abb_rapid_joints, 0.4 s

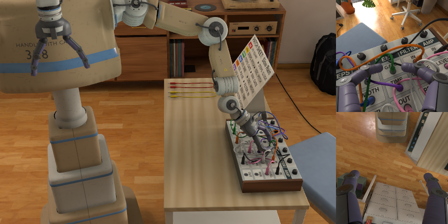R joints 142 -12 -95 79 -84 52 92, 284 11 1239, 0 0 -100, 0 100 0, 126, tips 0 -74 146, 0 74 147. L joints 42 72 -99 75 -4 -41 -133, 341 714 819, 41 62 -67, 83 -56 -1, 32, tips 0 25 130, 0 -24 131. Torso joints 579. Base. Camera 1285 45 1732, -79 22 -57, 28 96 -2
T_ROB_R: MoveAbsJ [141.9,-11.9,-94.7,79.2,-83.8,52.3,91.9], vmax, fine, tool0;
T_ROB_R: g_MoveTo 126.1;
T_ROB_R: Set_thumb [0.0,-74.4,146.1];
T_ROB_R: Set_index [0.0,73.6,146.7];
T_ROB_L: MoveAbsJ [42.5,72.5,-98.6,75.3,-4.0,-40.9,-132.6], vmax, fine, tool0;
T_ROB_L: g_MoveTo 32.4;
T_ROB_L: Set_thumb [0.0,25.0,130.2];
T_ROB_L: Set_index [0.0,-24.0,131.1];
Set_torso [579.3];
Set_base [0.0,0.0,0.0];

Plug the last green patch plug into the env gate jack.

T_ROB_R: MoveAbsJ [141.8,-11.9,-94.7,79.3,-83.8,52.2,92.0], vmax, fine, tool0;
T_ROB_L: MoveAbsJ [49.2,84.0,-92.2,89.8,-21.2,-39.8,-129.2], vmax, fine, tool0;
T_ROB_L: g_MoveTo 50.3;
T_ROB_L: Set_thumb [0.0,33.6,131.5];
T_ROB_L: Set_index [0.0,-33.3,131.6];
Set_base [-0.2,0.1,0.0];
